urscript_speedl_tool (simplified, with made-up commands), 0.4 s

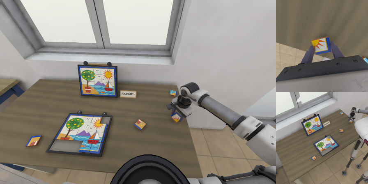R 241 567 353, 0 100 1, -52 -1 85, 54. Base. Camera 628, 0 71 70, 100 0 0

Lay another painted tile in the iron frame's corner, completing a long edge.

speedl(in_tool([0.188, 0.111, -0.012, -0.01, 0.00, 0.30]), a=5)
rq_move(151)
set_base([0.000, 0.000, 0.000])
